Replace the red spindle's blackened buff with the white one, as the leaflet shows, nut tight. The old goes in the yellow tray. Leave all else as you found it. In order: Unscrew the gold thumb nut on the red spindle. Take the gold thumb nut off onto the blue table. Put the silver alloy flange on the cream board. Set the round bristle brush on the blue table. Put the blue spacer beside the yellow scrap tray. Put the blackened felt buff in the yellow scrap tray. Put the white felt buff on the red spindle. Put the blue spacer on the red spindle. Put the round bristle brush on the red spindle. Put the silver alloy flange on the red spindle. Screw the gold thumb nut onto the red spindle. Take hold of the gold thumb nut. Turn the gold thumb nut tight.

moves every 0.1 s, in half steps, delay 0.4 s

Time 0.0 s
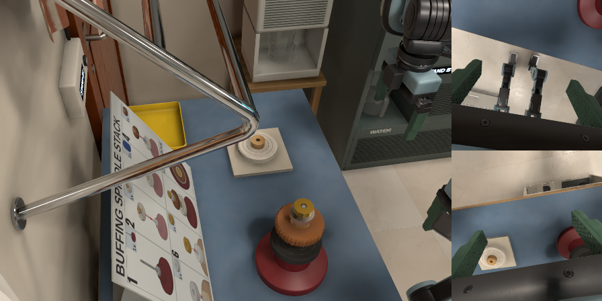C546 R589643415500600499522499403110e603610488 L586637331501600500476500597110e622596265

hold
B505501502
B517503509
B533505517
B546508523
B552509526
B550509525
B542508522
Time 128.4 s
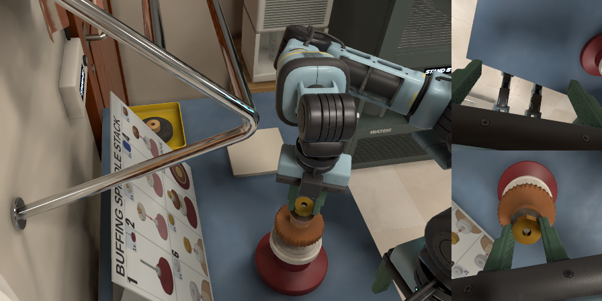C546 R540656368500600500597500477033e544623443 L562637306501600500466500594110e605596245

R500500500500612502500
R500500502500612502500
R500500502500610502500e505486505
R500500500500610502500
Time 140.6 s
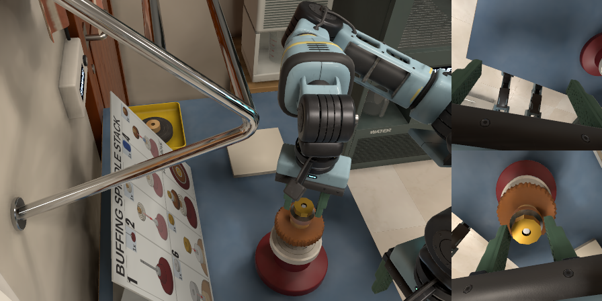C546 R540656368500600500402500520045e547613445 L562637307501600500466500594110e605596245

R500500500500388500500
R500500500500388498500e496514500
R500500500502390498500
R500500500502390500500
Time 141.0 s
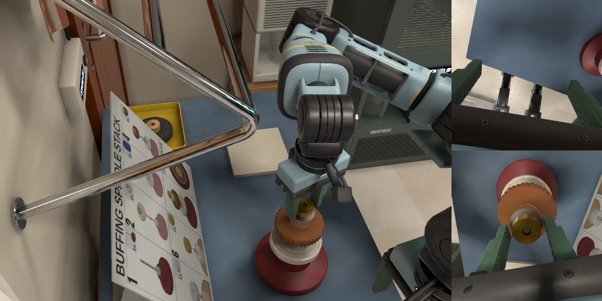C546 R540656368500600500419500441045e546615445 L562637307501600500466500594110e605596245

R500500500500390500500e496510496
R500500500500390498500
R500500500500388498500
R500502500500388500500e496512496
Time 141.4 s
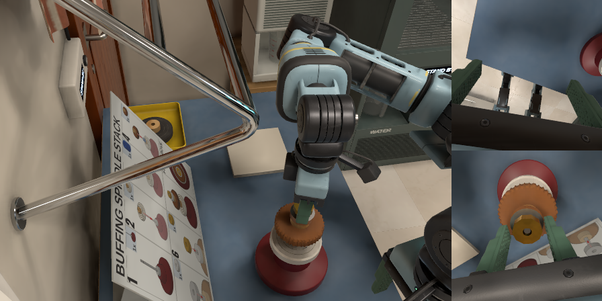C546 R540656368500600500490500401045e545618444 L562637307501600500466500594110e605597245

R500500500500390500500
R500500500500398500500
R500500500500436500500
R500500500502476500500
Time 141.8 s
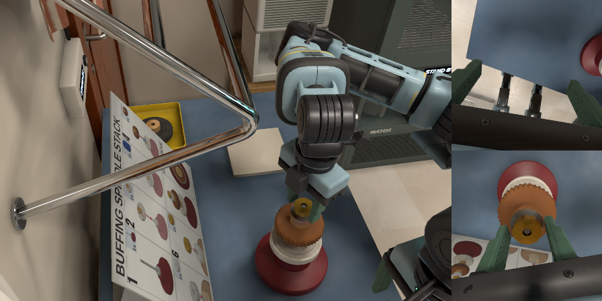C546 R540656368500600500567500426045e544622443 L562637307501600500466500594110e605596245

R500500500
R500500500500500500460
R500500500500500500460
R500500500500500500462
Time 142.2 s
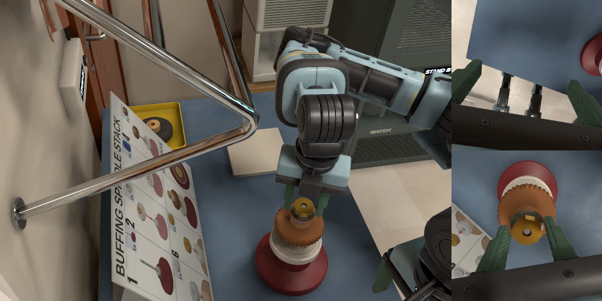C546 R540656368500600500597500475045e544624443 L562638307501600500466500594110e605596245

hold
hold
hold
R500500500500548500500e504488504
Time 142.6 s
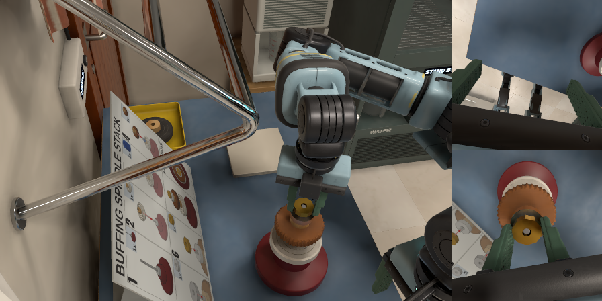C546 R540656368500600500597500477035e544624442 L562637307501600500466500594110e605596245

R500500500500594500500
R500500500500610502500
R498500502500610502500e505484505
R498500502500610502500
R498500502500610502500
R498500502500610502500e505486507
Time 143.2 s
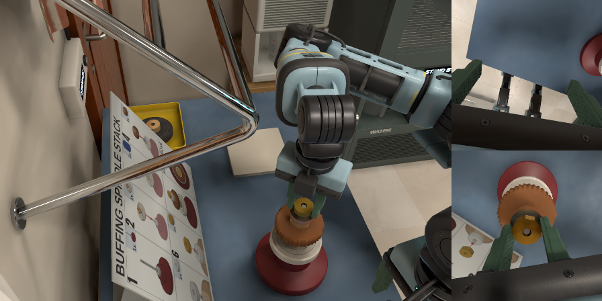C546 R540656368500600500584500446034e544622443 L562637307500600500466500594110e605596245

R498500502500612502500
R498500502500612502500
R498500502500612502500e506484503
R500500502500610502500
